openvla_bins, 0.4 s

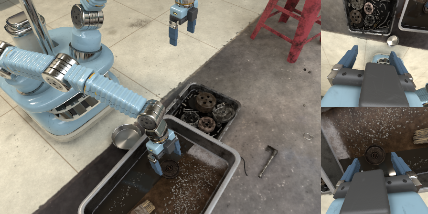R 27 193 893, 24 76 60, -66 59 -47, 94. L 80 -264 913, 1 63 77, -66 59 -47, 94. Camera 1090, -1 -63 -77

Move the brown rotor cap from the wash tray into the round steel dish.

130 144 144 128 128 128 255 128 128 128 128 128 128 255
